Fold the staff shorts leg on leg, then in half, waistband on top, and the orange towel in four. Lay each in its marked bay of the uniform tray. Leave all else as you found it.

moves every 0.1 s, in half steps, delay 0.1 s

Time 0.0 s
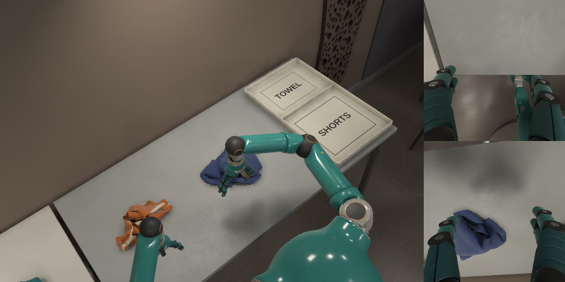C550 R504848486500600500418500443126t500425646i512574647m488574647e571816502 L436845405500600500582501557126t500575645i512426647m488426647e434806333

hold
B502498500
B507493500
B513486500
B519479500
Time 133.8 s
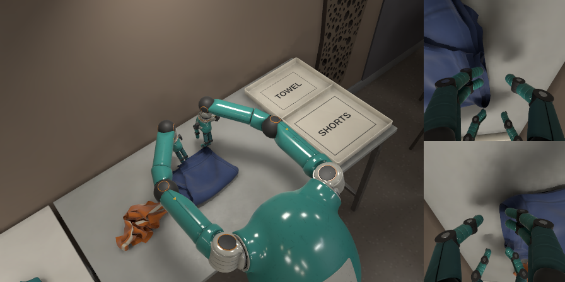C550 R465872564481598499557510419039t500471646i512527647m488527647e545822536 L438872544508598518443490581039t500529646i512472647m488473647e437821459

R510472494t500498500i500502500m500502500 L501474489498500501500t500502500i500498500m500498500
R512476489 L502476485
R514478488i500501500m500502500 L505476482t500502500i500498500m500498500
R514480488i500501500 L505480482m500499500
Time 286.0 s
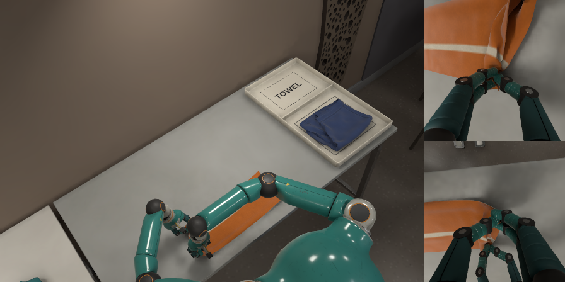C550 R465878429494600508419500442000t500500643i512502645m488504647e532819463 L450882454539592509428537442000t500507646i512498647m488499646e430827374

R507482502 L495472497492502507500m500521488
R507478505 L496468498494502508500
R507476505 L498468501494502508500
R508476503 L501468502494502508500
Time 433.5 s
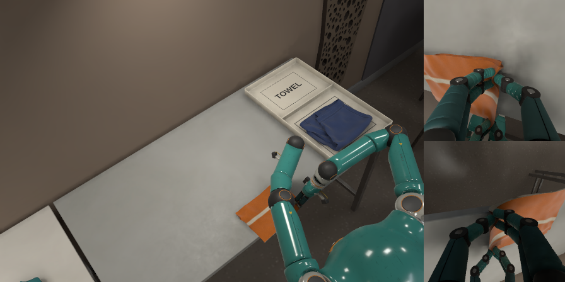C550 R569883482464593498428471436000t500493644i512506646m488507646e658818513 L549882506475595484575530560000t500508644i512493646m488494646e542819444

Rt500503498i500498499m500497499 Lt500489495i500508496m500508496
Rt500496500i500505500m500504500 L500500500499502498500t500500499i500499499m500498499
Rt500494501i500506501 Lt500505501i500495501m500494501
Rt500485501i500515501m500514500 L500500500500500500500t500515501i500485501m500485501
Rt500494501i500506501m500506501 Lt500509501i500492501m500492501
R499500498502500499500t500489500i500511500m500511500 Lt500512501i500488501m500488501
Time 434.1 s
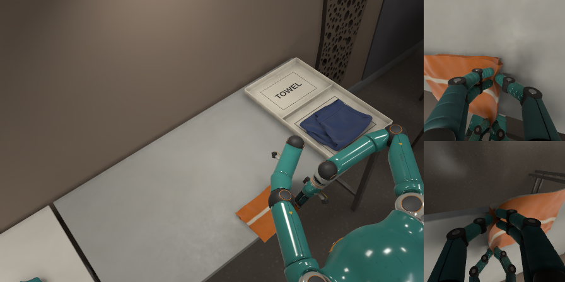C550 R569883481464593498428472436013t500484645i512514646m488514646e657818513 L549882506475595484575530559013t500516645i512486646m488486646e542819444

Rt500497500i500504500m500504500 Lt500503500i500496500m500496500
R500496500t500490500i500510500m500510500 L500498500t500509500i500490500m500491500
R501494502t500496500i500504500m500504500 L500494500t500503500i500496500m500497500
R501492502t500493500i500507500m500508500 L500492500t500507500i500493500m500493500
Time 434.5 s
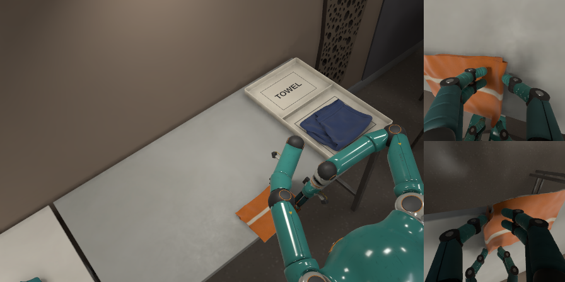C550 R569883481465594499428472436031t500475645i512523647m488523646e657818513 L549882506475595484575530559032t500525645i512476647m488476647e542819444

R501492502t500497500i500504500m500504500 L500492500t500503500i500497500m500496500
R501488502t500496500i500504500m500505500 L501488502500500497500t500504500i500496500m500496500
R500484500500500497500t500497500i500503500 L501484502m500497500
R500482500502500496500 L500482500502500499500
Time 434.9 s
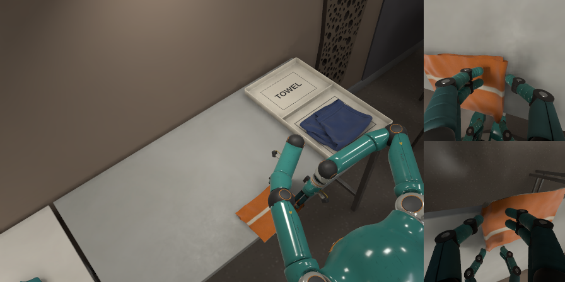C550 R570880482465594499428473436039t500472645i512527647m488528646e657817513 L549880506476596484575529559039t500529645i512472647m488472647e542818444

R500482500t500498500i500502500 L500482500503500497500t500501500i500499500
R501484502503500497500m500501500 L498482501t500501500i500499500
R500484500 L500484500502500496500t500501500i500499500m500499500
R500482500502500496500m500501500 L500482500t500501500i500499500
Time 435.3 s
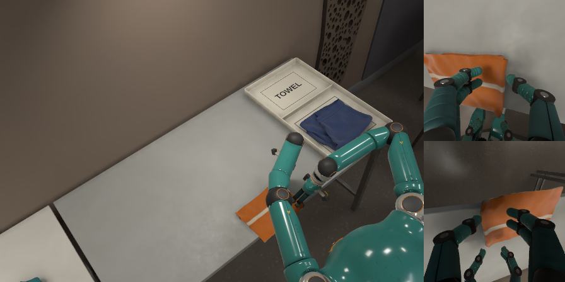C550 R570876482467595500428475436043t500469645i512529647m488529646e656814512 L549876506478597486576526560042t500530646i512471647m488471647e539815443

R500484500 L500484500502500499500
R500490500 L501490502502500499500
hold
L500500500
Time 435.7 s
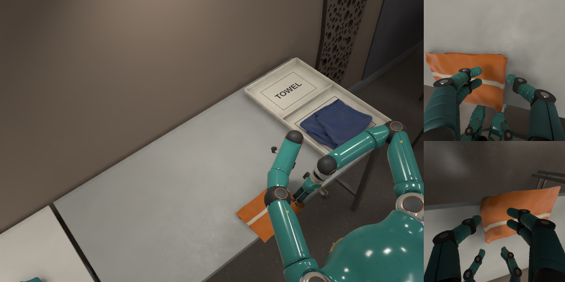C550 R570874482469595501427477435043t500469645i512530647m488530646e655813512 L549873506479597487576525560043t500531646i512470647m488470647e538814443

hold
B499500500
B491501502
B476504506
B461506510
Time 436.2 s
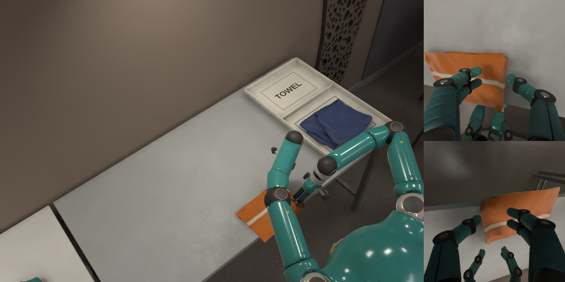C550 R571875479469595500428477435043t500469645i512530647m488530646e656813509 L550874503480597486576525560043t500531646i512470647m488470647e540814438

B453507512
B453506512
B462505510
B476503506
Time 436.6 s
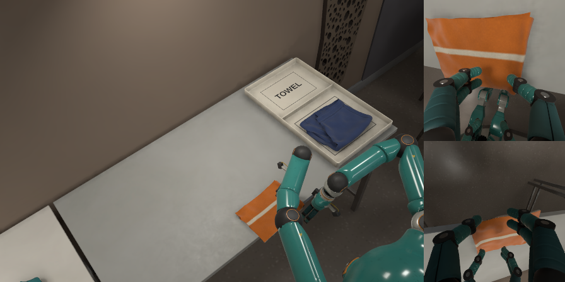C550 R577874458469595500430477432043t500469645i512530647m488530646e661813493 L556873481480597486574525563043t500531646i512470647m488470647e547814418

hold
hold
hold
hold
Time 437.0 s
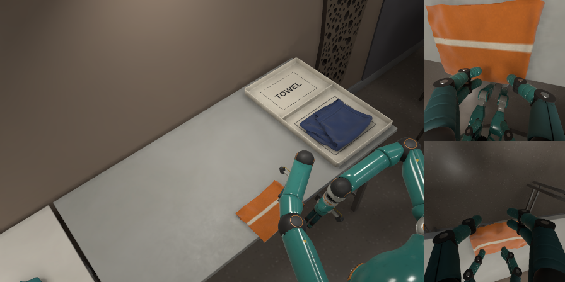C550 R577874457469595499430477432043t500469645i512530647m488530646e662813491 L556874480480597485573525563043t500531646i512470647m488470647e548814416

hold
hold
hold
R500500503504494499500t500499500i500501500m500501500 L495498497503494500500t500501500i500499500m500499500
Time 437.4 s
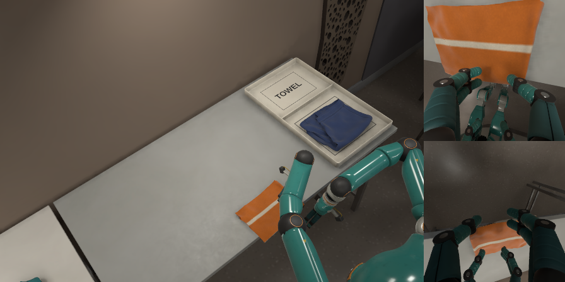C550 R577874457469595499430477432043t500469645i512530647m488530646e662813491 L556873480480597486573525563043t500531646i512470647m488470647e548814416

R503496503509488498500t500497500i500503500m500502500 L491496489508486501500t500503500i500497500m500498500
R504494505511482498500 L485494483514480501500
R502496506516480497500t500497500i500503500m500503500 L483494480516478500500t500503500i500497500m500497500
R502496509519478497500 L481494479516476500500
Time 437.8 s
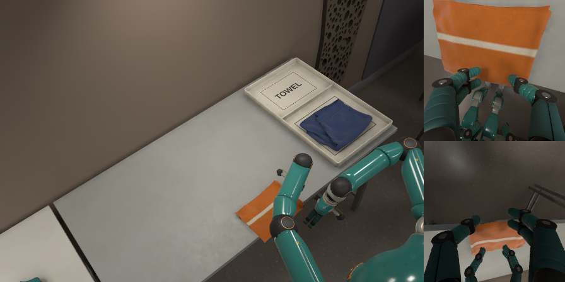C550 R578873458470595504439484423048t500467645i512532647m488531646e661812491 L553872477481598492564519574048t500533645i512468647m488468647e537811412

R501496507516478497500t500497500i500503500m500503500 L483496480516476500500t500503500i500497500m500497500
R499498508516478497500t500498500 L484496482516476500500t500502500
R499498508516478497500t500497500i500503500m500503500 L486496481516474500500t500503500i500497500m500497500
R499498508516478497500 L484496479517474501500
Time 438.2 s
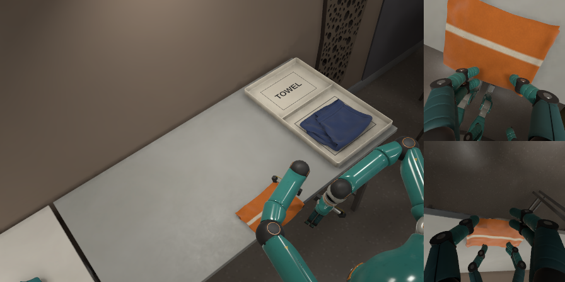C550 R578872460471595511452496412053t500464645i512535647m488534646e659810491 L549871473481598501549509587053t500536645i512465647m488466647e527809406

R499498508517478498500t500497500i500503500m500503500 L486496481517476501500t500503500i500497500m500497500
R498500507519476497500 L486498481514476501500
R497500508517476495500t500497500i500503500m500503500 L488500481514476501500t500503500i500497500m500497500
R497500508516478497500m500503500 L488500481516476500500
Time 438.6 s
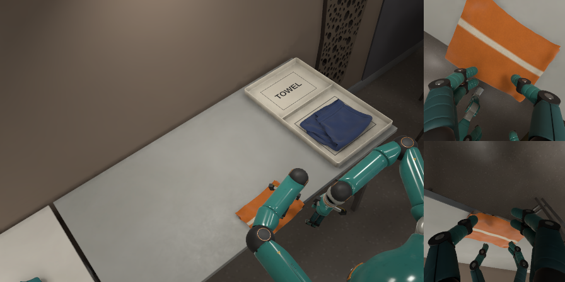C550 R578872462471594519471510405059t500461645i512537647m488537646e657810491 L546871468478597510530497595059t500539645i512462647m488463647e519807401

R497500508516480497500t500497500i500503500m500504500 L488498481516476500500t500503500i500497500m500497500
R495500507516478497500 L488498481514476501500m500497500
R494498508516478497500t500497500i500504500m500503500 L490500480516476500500t500503500i500496500m500496500
R494500508517478495500i500503500 L490502480517476498500i500497500
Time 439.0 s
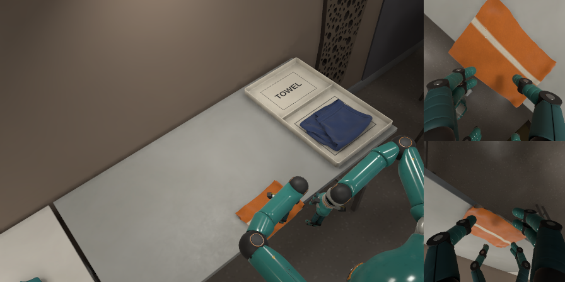C550 R577872464470592524485521403064t500459645i512540647m488540646e656809490 L544871465476596517514486598064t500541645i512460647m488460647e514806395

R491500508516478494500t500496500i500504500m500504500 L490502480517476498500t500504500i500496500m500496500
R489502509517478493500t500497500m500503500e480490496 L491502478517478495500t500503500
R489502509517478493500t500496500i500504500m500504500 L491502478517478495500t500504500i500496500m500496500
R487502509515478492500 L492502475517478495500
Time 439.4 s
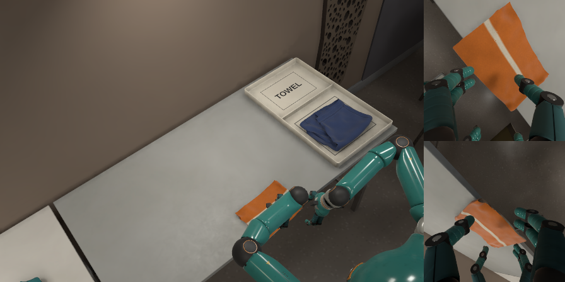C550 R575872466470590531503534406071t500455645i512544647m488544646e652807490 L542871460475593526497472596071t500545645i512456647m488456647e508806390

R485504508515480492500t500496500i500504500m500504500 L494504476516478494500t500504500i500496500m500496500
R484504509517480493500 L494506476517478493500
R484504509517478493500t500496500i500504500m500504500 L494508476519478494500t500504500i500496500m500496500
R484506509516478491500 L496508477517476495500e484502479
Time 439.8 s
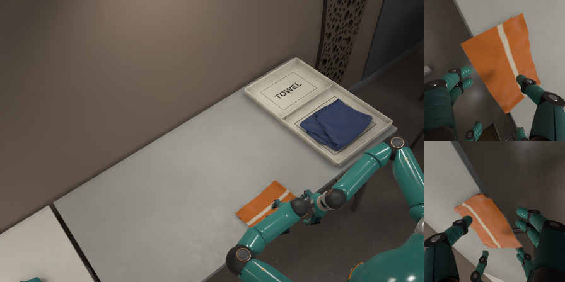C550 R571873468470588537520544412079t500451645i512547647m488547646e648807489 L540872455474590535480460589079t500549645i512453647m488453647e503807384

R485508510516478491500t500497500i500503500m500503500 L497508479517476495500t500503500i500496500m500496500
R485508510516478494500i500503500m500503500 L497510481517478495500
R485508510516478494500t500497500i500503500m500503500 L497512484516478494500t500503500i500497500m500497500
R486508512517480493500t500497500i500503500m500503500 L498512489519478494500t500503500i500497500m500497500
